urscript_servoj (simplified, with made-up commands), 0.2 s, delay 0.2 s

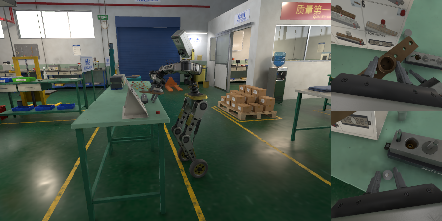R joints 73 20 -98 115 -145 77 81, 421 25 28, 53 21 -82, 37 -93 0, 34. L joints 103 49 -103 125 -117 69 71, 467 143 150, 54 -11 -83, -20 -98 0, 46. Torso joints 415. Base. Camera 883 1827 424, -30 -92 -26, -95 31 -2
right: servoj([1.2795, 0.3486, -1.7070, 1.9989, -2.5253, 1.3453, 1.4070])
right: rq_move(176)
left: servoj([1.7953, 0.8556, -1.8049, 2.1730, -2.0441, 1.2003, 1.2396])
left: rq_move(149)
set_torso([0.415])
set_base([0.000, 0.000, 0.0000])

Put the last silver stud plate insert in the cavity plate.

right: servoj([1.2692, 0.3483, -1.7143, 1.9921, -2.5406, 1.3381, 1.4100])
left: servoj([1.8011, 0.8587, -1.8004, 2.1817, -2.0432, 1.2059, 1.2430])
left: rq_move(176)
